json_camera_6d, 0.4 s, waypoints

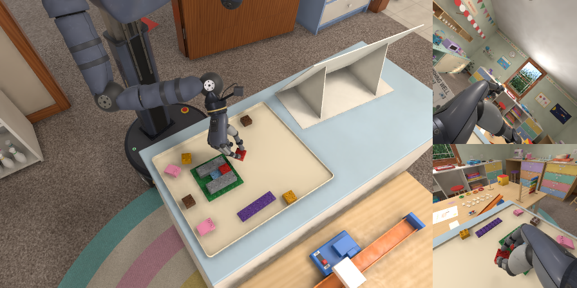R 69 25 914, 61 57 55, -42 82 -39, 7, tips 15 30 124, 16 59 126, 7 45 63, -10 43 56, -22 42 51. L 193 -456 745, -23 83 -52, -95 -7 30, 96, tips 15 12 123, 21 -106 124, 4 -106 125, -13 -107 122, -28 -104 102. Camera 1662, -3 -55 -84
{"right": {"position": [0.069, 0.025, 0.914], "rotation": [0.674, -0.005, -0.739, -0.419, 0.821, -0.388], "gripper": 0.007, "thumb": [0.015, 0.030, 0.124], "index": [0.016, 0.059, 0.126], "middle": [0.007, 0.045, 0.063], "ring": [-0.010, 0.043, 0.056], "little": [-0.022, 0.042, 0.051]}, "left": {"position": [0.193, -0.456, 0.745], "rotation": [-0.210, -0.560, -0.802, -0.951, -0.073, 0.301], "gripper": 0.096, "thumb": [0.015, 0.012, 0.123], "index": [0.021, -0.106, 0.124], "middle": [0.004, -0.106, 0.125], "ring": [-0.013, -0.107, 0.122], "little": [-0.028, -0.104, 0.102]}}

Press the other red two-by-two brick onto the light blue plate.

{"right": {"position": [0.004, 0.055, 0.891], "rotation": [0.499, 0.231, -0.835, -0.705, 0.669, -0.236], "gripper": 0.000, "thumb": [0.016, 0.046, 0.119], "index": [0.018, 0.043, 0.120], "middle": [0.006, 0.045, 0.063], "ring": [-0.010, 0.043, 0.056], "little": [-0.021, 0.041, 0.052]}, "left": {"position": [0.193, -0.456, 0.746], "rotation": [-0.210, -0.560, -0.802, -0.951, -0.073, 0.301], "gripper": 0.096, "thumb": [0.015, 0.012, 0.123], "index": [0.021, -0.106, 0.124], "middle": [0.004, -0.106, 0.125], "ring": [-0.013, -0.107, 0.122], "little": [-0.028, -0.104, 0.102]}}
